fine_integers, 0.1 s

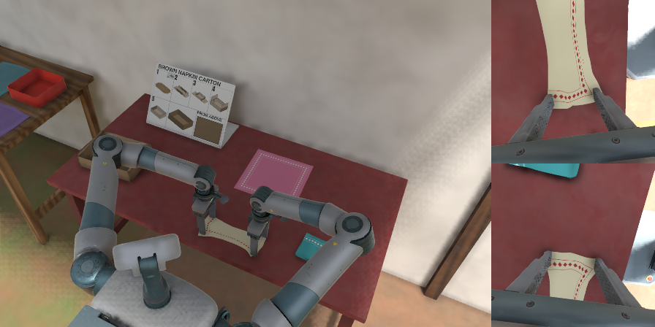R 538 -77 813, 0 1 -100, -100 1 0, 82. L 535 144 813, 0 0 -100, -100 -5 0, 76. Base. Camera -333 -410 2158, 65 30 -70, 43 -90 2
53802,-7673,81319,-22106,22257,57,8234,53505,14366,81328,22784,-21603,53,7607,0,0,0

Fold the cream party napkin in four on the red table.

53727,-7823,80972,-22177,22325,-9,8248,53421,14572,80976,22734,-21681,13,7629,-3,4,0
